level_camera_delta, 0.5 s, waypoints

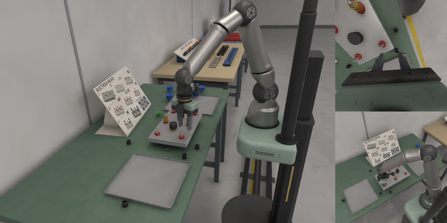R 50 554 995, 0 100 1, 74 1 -67, 40. Base. Camera 700, -2 44 90, 100 5 0

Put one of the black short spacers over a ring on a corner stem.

R492576456499499500500 B500500500
